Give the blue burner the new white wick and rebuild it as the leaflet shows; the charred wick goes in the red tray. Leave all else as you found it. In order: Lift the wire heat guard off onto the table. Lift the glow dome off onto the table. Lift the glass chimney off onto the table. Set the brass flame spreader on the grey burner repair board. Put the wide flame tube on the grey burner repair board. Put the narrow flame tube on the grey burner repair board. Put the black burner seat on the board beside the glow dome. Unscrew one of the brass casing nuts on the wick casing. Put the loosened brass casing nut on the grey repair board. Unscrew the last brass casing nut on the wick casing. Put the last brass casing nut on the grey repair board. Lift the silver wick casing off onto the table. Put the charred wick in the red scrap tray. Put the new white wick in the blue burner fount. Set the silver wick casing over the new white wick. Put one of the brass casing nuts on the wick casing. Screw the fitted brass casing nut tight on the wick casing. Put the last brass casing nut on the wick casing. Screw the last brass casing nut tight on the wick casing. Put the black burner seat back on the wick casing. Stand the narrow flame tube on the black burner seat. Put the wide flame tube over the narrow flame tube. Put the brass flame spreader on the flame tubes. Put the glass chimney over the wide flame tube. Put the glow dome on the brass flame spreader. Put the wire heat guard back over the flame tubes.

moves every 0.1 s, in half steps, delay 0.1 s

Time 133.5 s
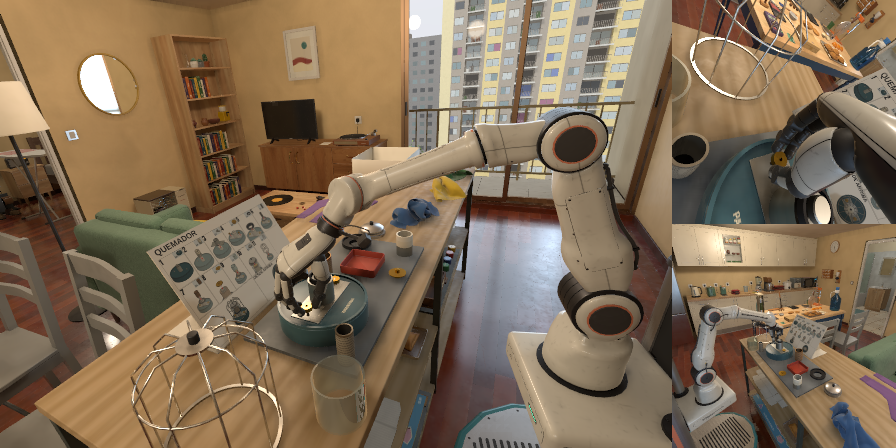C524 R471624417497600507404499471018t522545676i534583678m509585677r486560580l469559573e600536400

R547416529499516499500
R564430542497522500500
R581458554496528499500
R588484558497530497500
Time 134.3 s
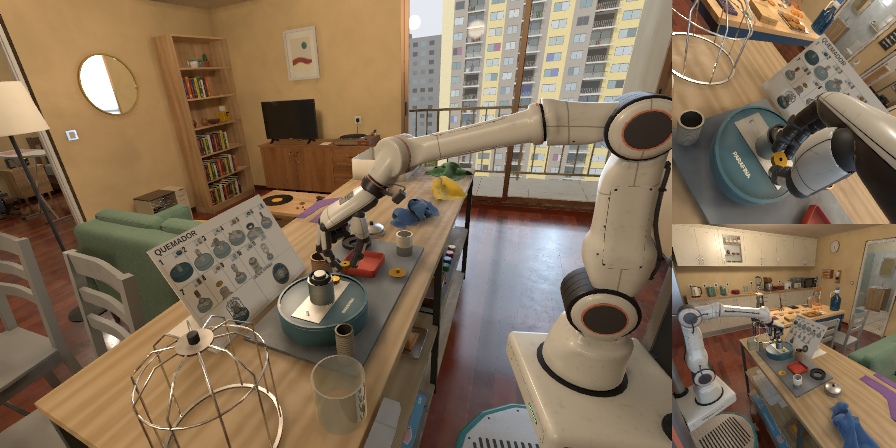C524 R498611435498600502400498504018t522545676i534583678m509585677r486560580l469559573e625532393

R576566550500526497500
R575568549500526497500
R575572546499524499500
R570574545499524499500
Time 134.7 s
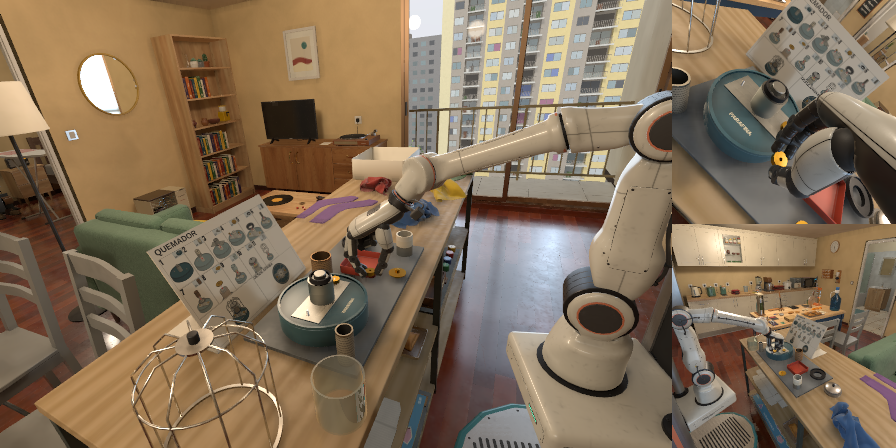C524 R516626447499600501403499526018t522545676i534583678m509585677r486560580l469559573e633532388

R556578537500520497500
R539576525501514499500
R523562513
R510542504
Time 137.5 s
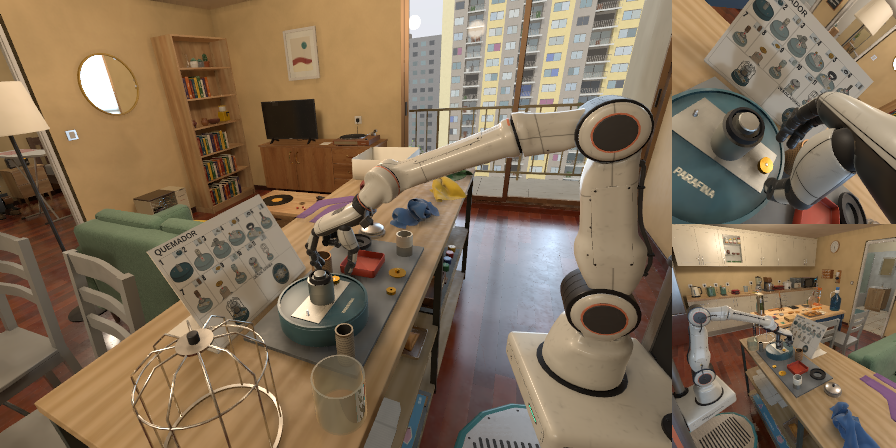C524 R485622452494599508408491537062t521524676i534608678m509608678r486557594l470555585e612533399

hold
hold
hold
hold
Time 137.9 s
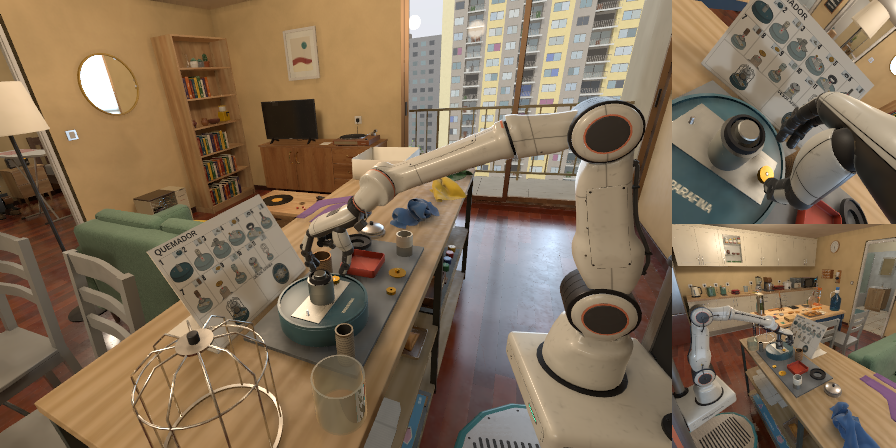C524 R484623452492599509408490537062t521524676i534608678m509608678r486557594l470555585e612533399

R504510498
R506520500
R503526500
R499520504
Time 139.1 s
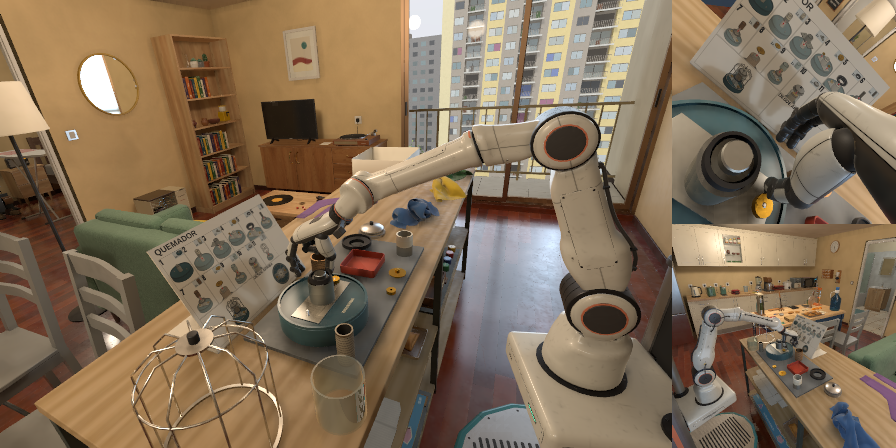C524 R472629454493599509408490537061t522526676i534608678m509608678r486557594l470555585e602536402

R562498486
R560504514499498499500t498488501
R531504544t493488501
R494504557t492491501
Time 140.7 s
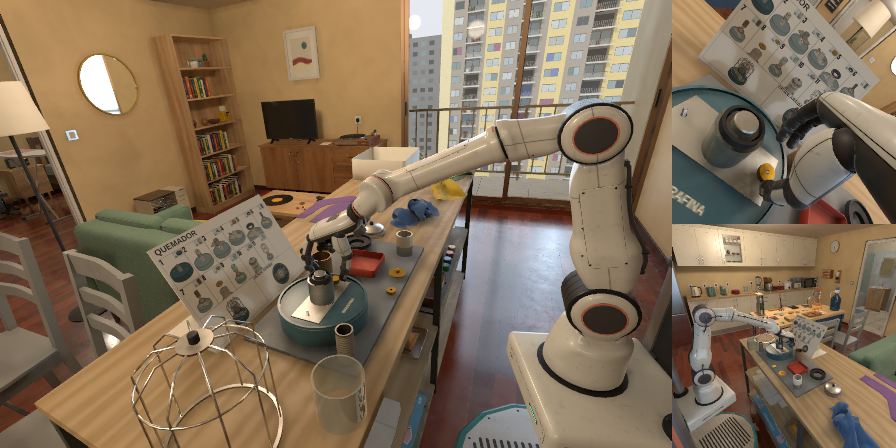C524 R481628458492599508407490536069t521517677i534608678m509608678r486557594l470555585e605535403

R448498483t500506499
R474496455t503507499
R513496444t506505500
R546496452t508500501
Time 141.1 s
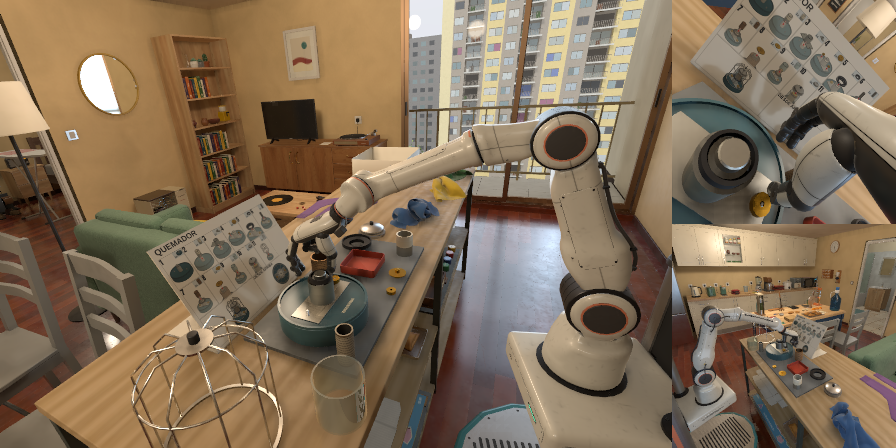C524 R472628454493599509407490536060t516526676i534608678m509608678r486557594l470555585e602536403

R564498483t505495501
R564504510t502488502
R543506518t496487501
R519504509t494491501
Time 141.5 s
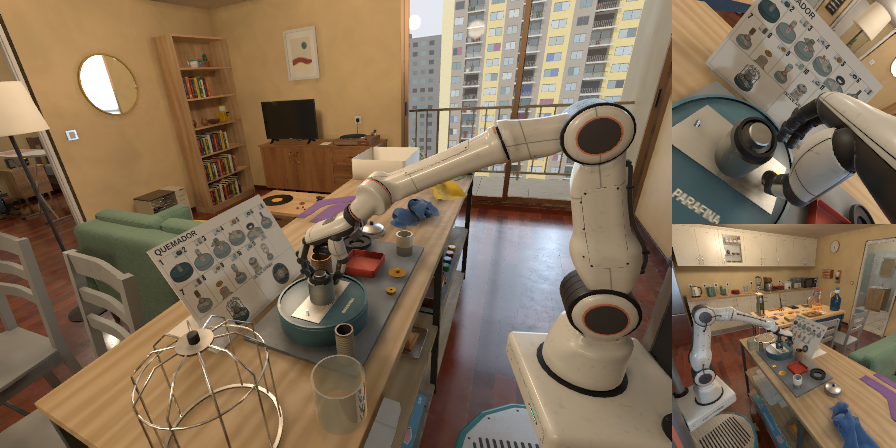C524 R483628452492599509408489537061t526525677i534608678m509608678r486557594l470555585e611533399

Rt497499500
Rt498503500
hold
hold
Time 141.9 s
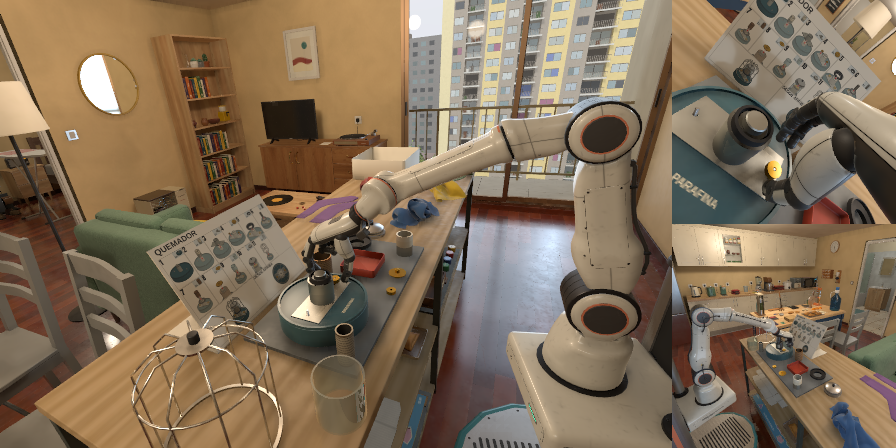C524 R484628452492599509407489536065t522522677i534608678m509608678r486557594l470555585e611533399

R491500527
R477500549t500501500
R454500542
R440498516
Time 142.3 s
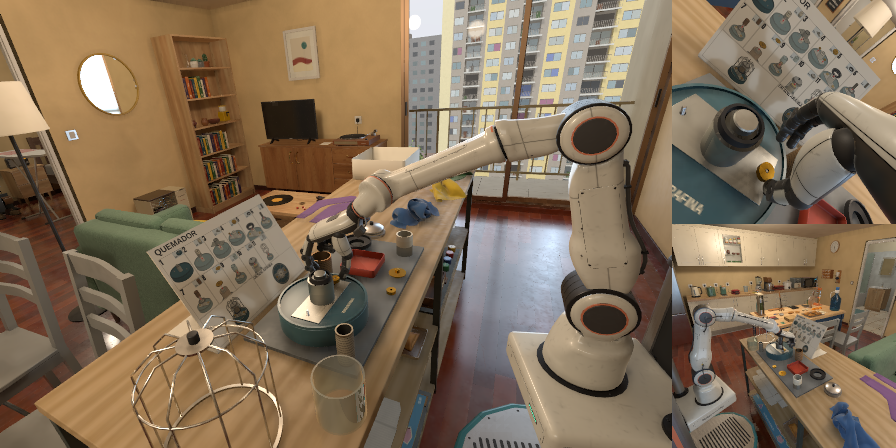C524 R481628459493599508407490536066t520521677i534608678m509608678r486557594l470555585e604535403

R449498481t503504500
R475498456
R513496447t501500500
R545496457
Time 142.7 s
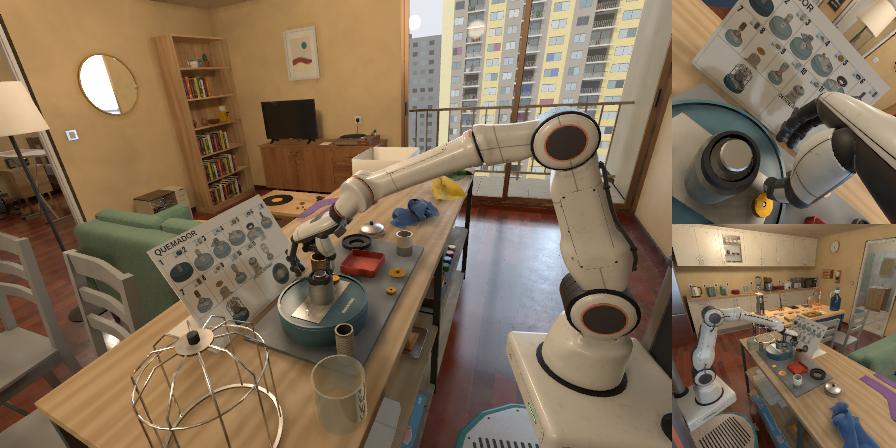C524 R472628454493599509407490536060t522526677i534608678m509608678r486557594l470555585e602536402

R563498484
R562500515t496489501
R532502545t492489500
R493502558t492494500
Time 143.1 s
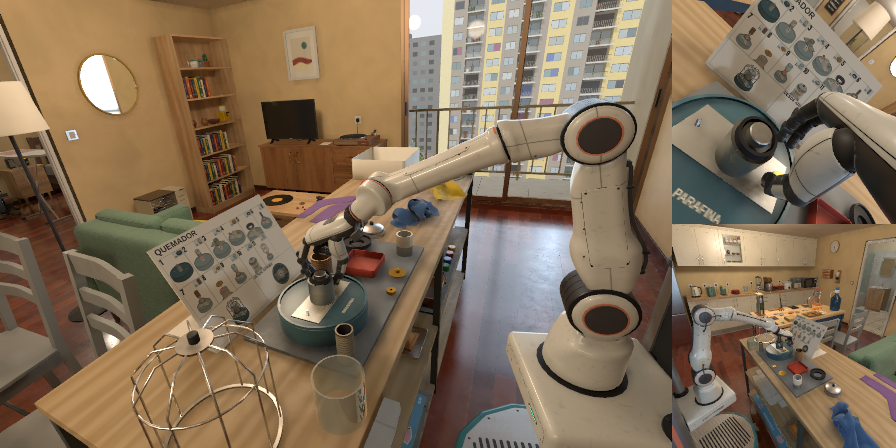C524 R483628452491599509408489537063t525524677i534608678m509608678r486557594l470555585e610534400

R457500542t496499500
R440500516t498501500
R449500481t501503500
R474498457t503503500
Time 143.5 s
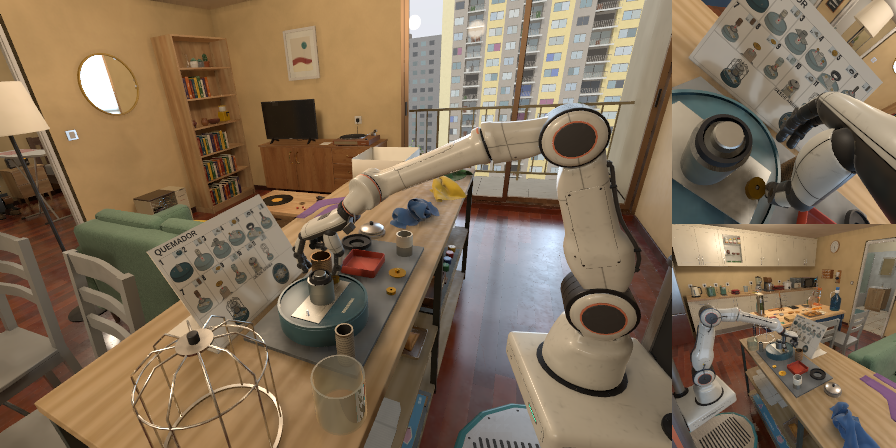C524 R474628459493599508407490536066t517521677i534608678m509608678r486557594l470555585e600537404

R514496448t504503500
R547496454
R564498483t503495501
R563504514t501488502
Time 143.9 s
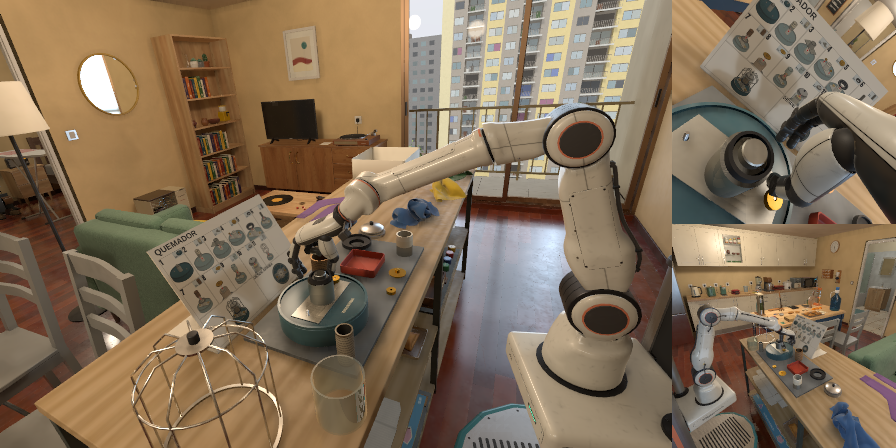C524 R477627450491599509407489536050t524537675i534608678m509608678r486557594l470555585e608534400

R533506544t495485501
R494506557t492490500
R458504543t494498500
R440500516t497502500
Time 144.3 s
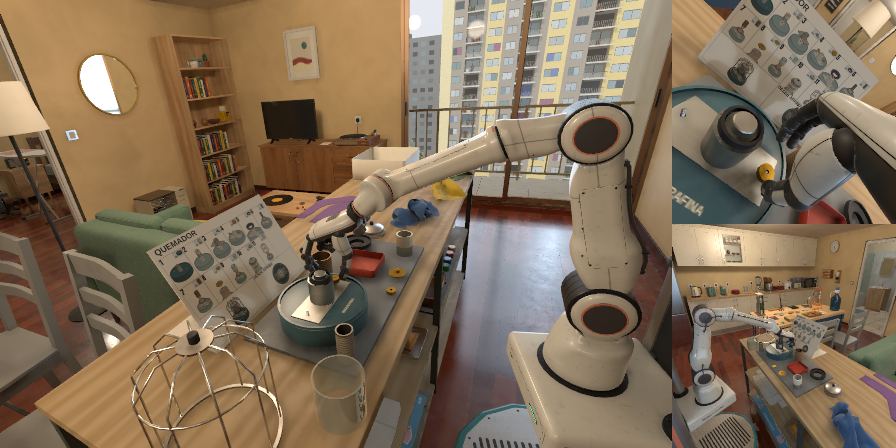C524 R482628457492599509408489537069t522518677i534608678m509608678r486557594l470555585e607534401

R449498481t500504500
R474498455501502501500t503505500
R514496445t505504500
R547496454t506500501
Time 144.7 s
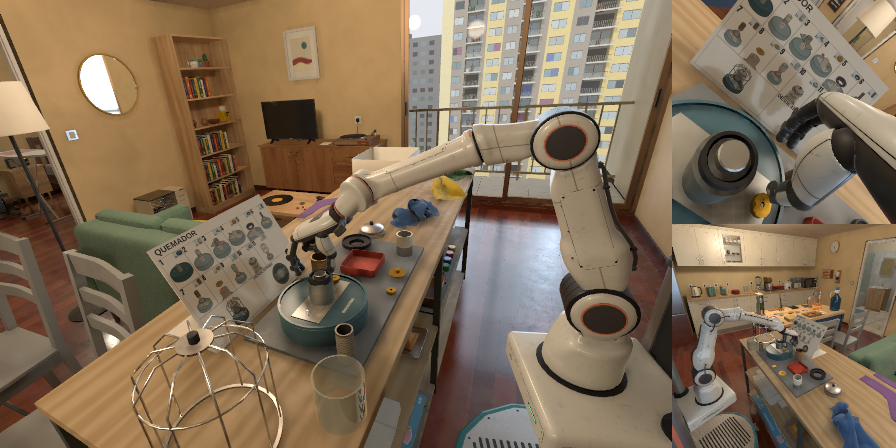C524 R472628454493599509407490536061t517526676i534608678m509608678r486557594l470555585e602536402

R564498483t504496501
R564504512t501488502
R535506542t495485501
R496506555t492489501
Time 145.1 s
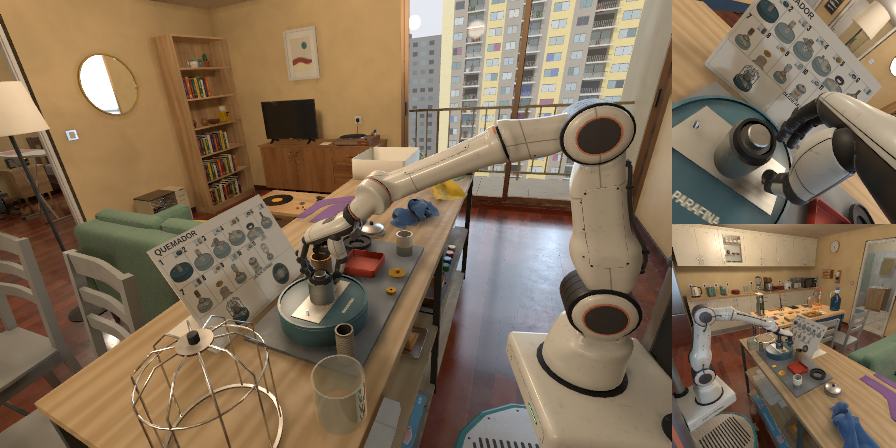C524 R483627452492599509408489537061t528526677i534608678m509608678r486557594l470555585e610534400

R458504543t493497500
R439500517t496503500
R448498483t500506500
R472498456t503507500
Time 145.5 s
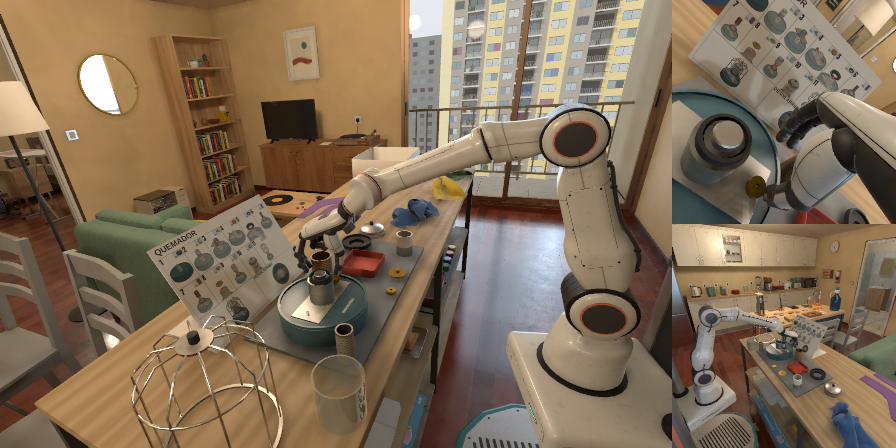C524 R474628460493599508407490537069t517518677i534608678m509608678r486557594l470555585e600537404

R514498445t506505500
R549496452t508501500
R566498481t505496500
R562504512t502487501
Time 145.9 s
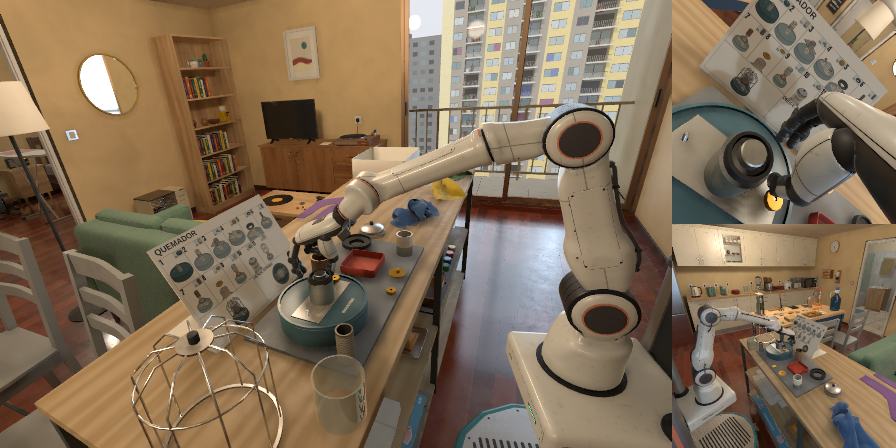C524 R477627450492599509408489536049t524538675i534608678m509608678r486557594l470555585e608534400

R535508542t495483502
R496506555t492489501
R460504542t494497500
R440500516t497501500
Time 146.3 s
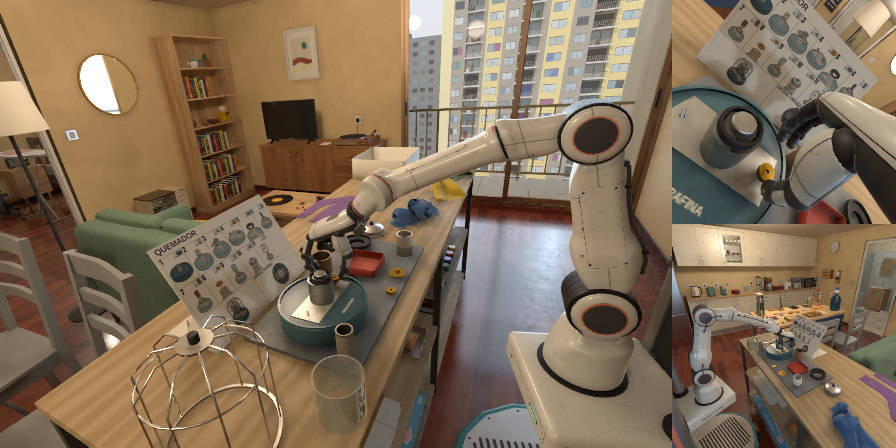C524 R481628459492599508408490537069t521518677i534608678m509608678r486557594l470555585e605535403

R449498481t500503500
R474498455t502504500
R514496445t503503500
R549496455t503500501
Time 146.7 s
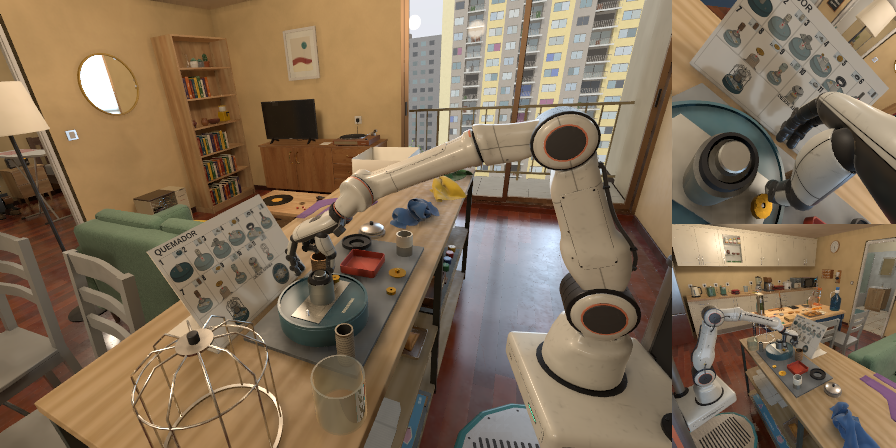C524 R472628454493599509407490537062t519525676i534608678m509608678r486557594l470555585e602536402

R566498484
R563502511t497493501
R541500518t495496500
R517500508
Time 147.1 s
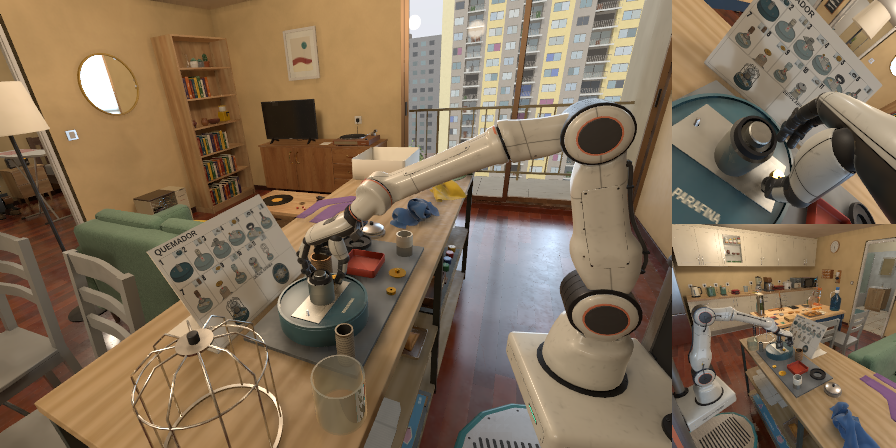C524 R484628452492599509408489537064t522523677i534608678m509608678r486557594l470555585e611533399

R507500498499504499500t499501499
R506500497497510497500t500502499
R506500497496518496500
R507500498494524495500t500501500
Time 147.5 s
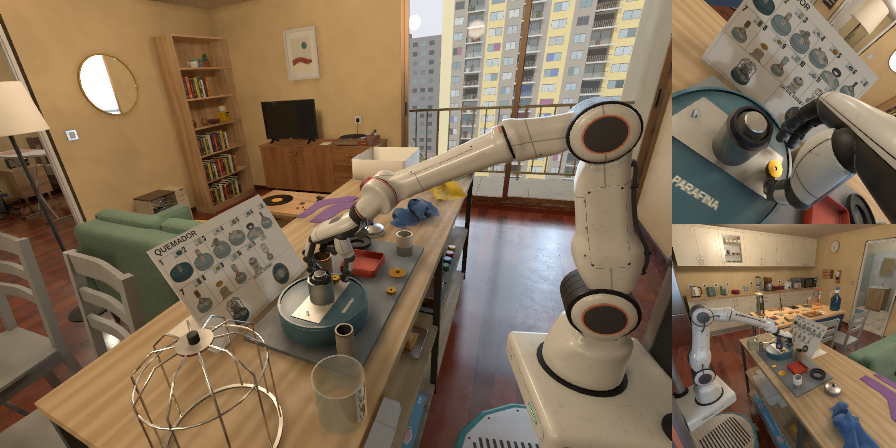C524 R485628452493599508410491542063t521524676i534608678m509608678r486557594l470555585e611533399

R508500497494528495500
R510500498494530495500
R507500498494530495500
R507500498496526496500
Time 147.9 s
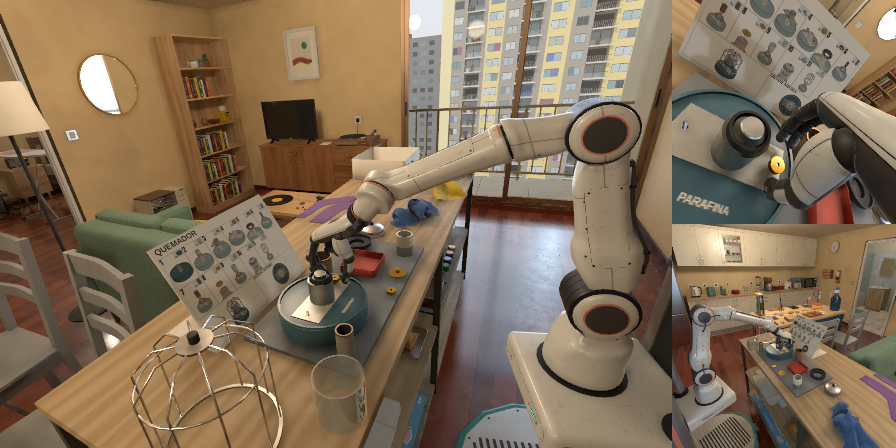C524 R487628451498600503421497561062t521525676i534608678m509608678r486557594l470555585e609534399

R507500498497520497500
R504498498499512499500
R503498500499506499500
hold
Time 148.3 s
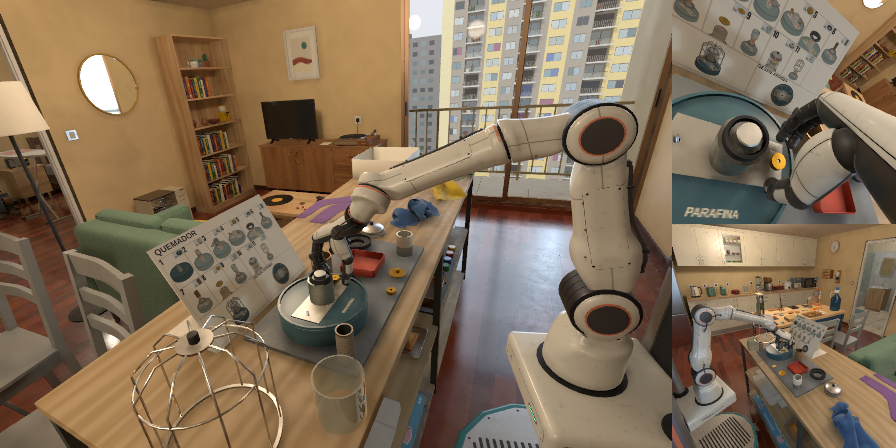C524 R488628451500600501429499571062t521525676i534608678m509608678r486557594l470555585e608534399

R503500500
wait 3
Rt500505500i500494499m500496500
R504500498
Rt500504500i500495500m500496500
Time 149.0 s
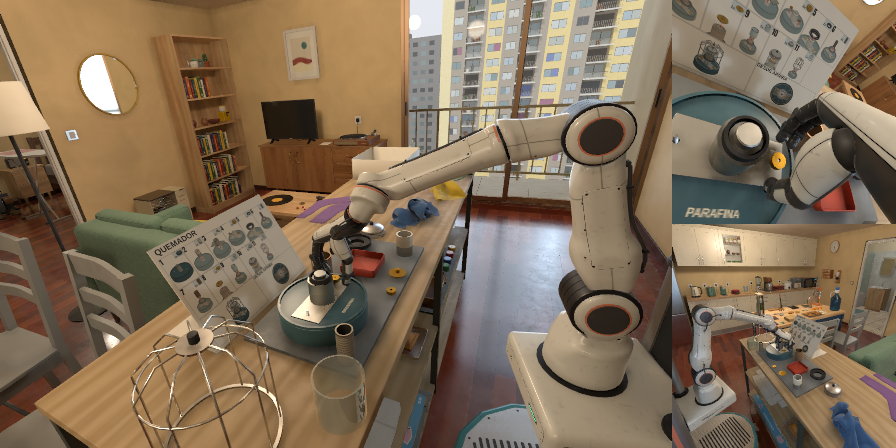C524 R488629451500600500430500571056t521527676i534604678m509606678r486557594l470555585e608534398

Rt500503500i500496500m500496500
Rt500503500i500496500m500496500
Rt500504500i500496500m500496500
R500500500t500504500i500496500m500496500
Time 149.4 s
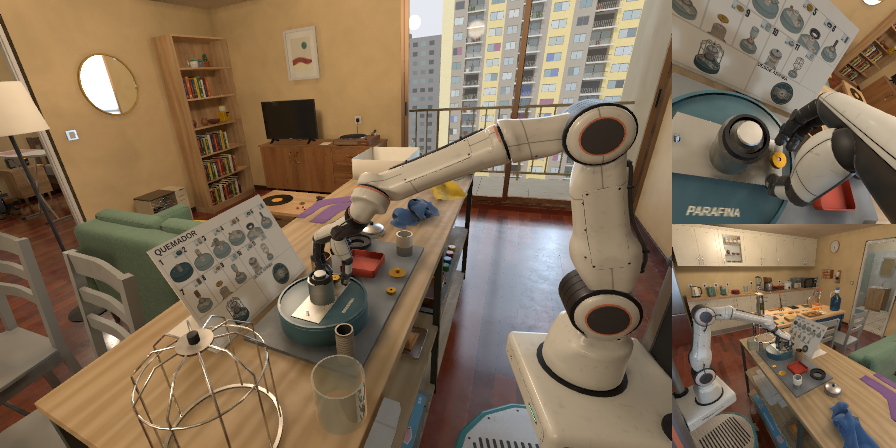C524 R488629451500600500430500571047t521531676i534599678m509601678r486557594l470555585e608534398

Rt500504500i500496500m500496500
R503502500t500504500i500496500m500496500
R503502500t500504500i500496500m500496500
R501502501t500504500i500496500m500496500
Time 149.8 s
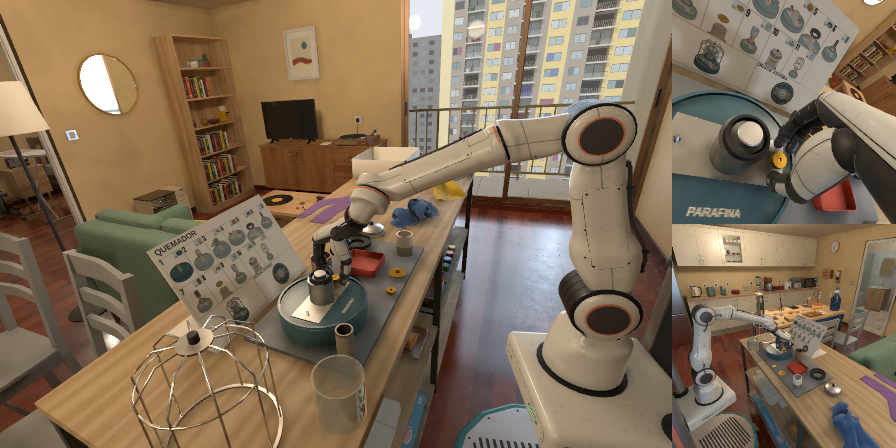C524 R488629451500600500430500571037t522536677i534593678m509596678r486557594l470555585e608534399

R501502501t500504500i500496500m500496500
Rt500504500i500496500m500496500
Rt500504500i500496500m500496500
R501498499t500504500i500496500m500496500
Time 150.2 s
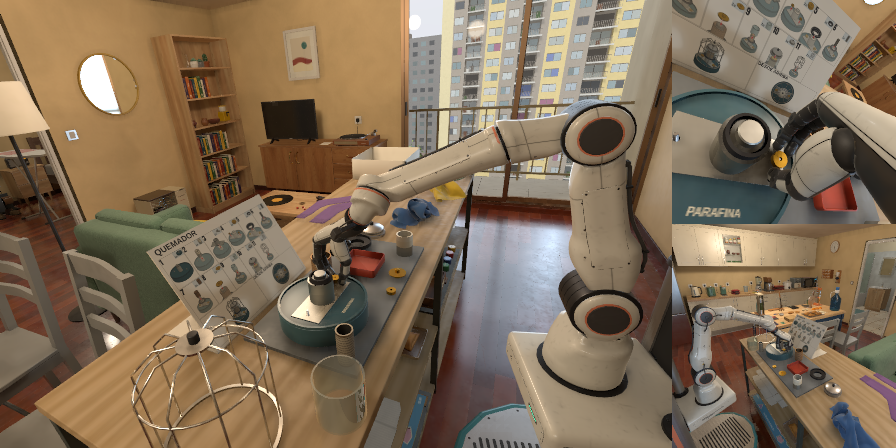C524 R488630451500600500430500571027t522541677i534588678m508590678r486557594l470555585e608534399

Rt500504500i500496500m500496500
Rt499500500i500501500m500496500
Rt500499500i500501500m500496500
Rm500499500
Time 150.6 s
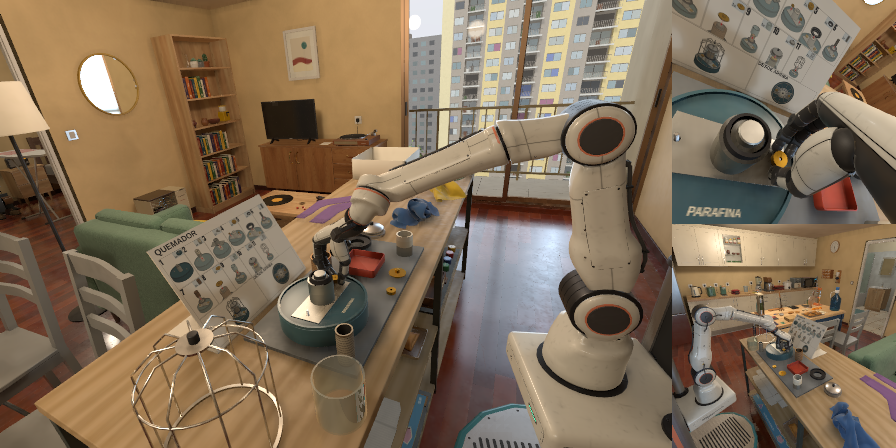C524 R488630451500600500430500571022t521543677i534586678m508586678r486557594l470555585e608534399

Rt500506499i499496499m500499499r500500499l500500499
Rt501509498i499495499m500498499r500500496l500500496
Rt500507498l501500496
R503498500500496500500t501508498m500497499r500500496l501501496
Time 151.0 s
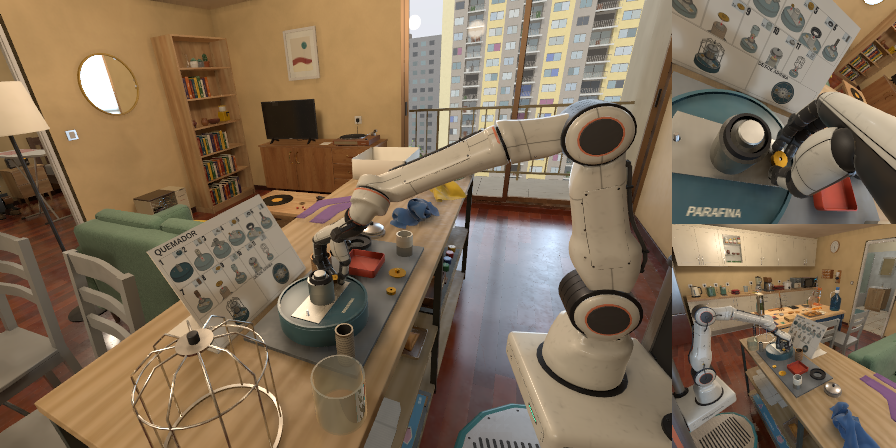C524 R488630451500600500430500571020t521545677i534586678m508585678r486557591l470555582e608534399

R503498500500482500500t501508498i499495498r500500496l501501496
R503500500500468500500t501508498m500496498r500500496
R503498500499462501500t501509498i499494498r500501496l500501497
R503498500499460501500t501510497m500496498r500501496l500501497
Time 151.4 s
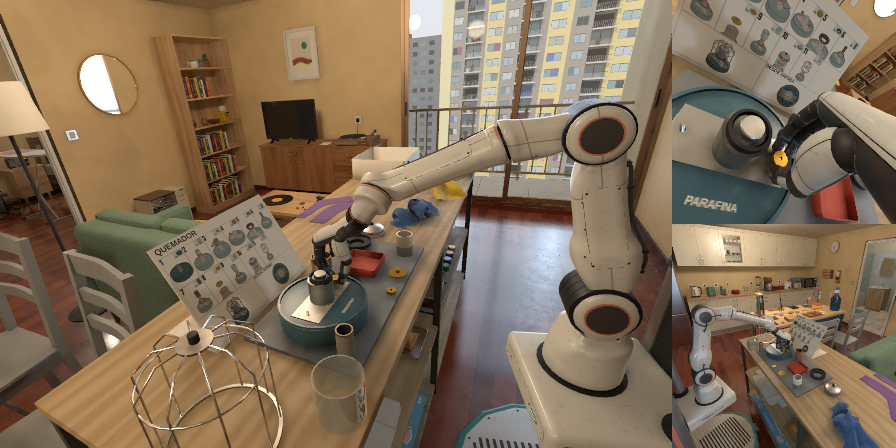C524 R488630451500600501419500558019t521545676i533586678m509585677r486557586l470556577e609534399

R503498500499460501500t501512497i499493498m500495498r499501496l500501497
R501494501499462501500r499501496l500501497
R501478501499476501500l500501498
R503460500r500502498l500501499
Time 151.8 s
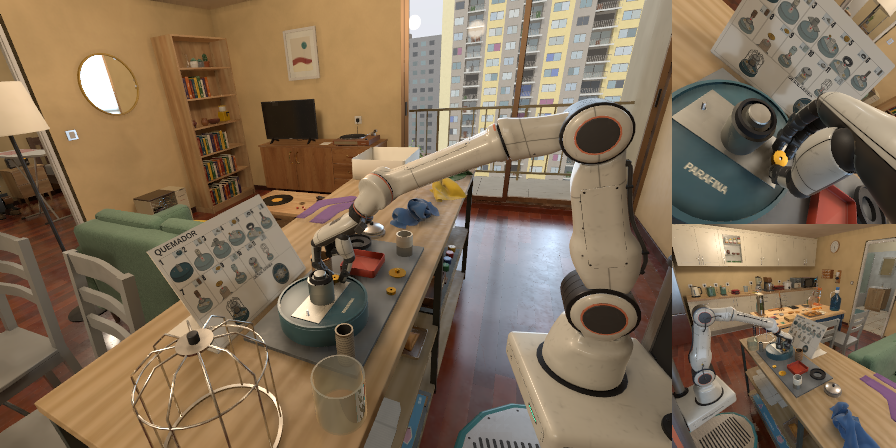C524 R488629451500600501406500534018t521546676i534586678m509585677r486559581l469558573e610534401

R512454508
R526466518
R550492534499498499500r499502499
R570520547
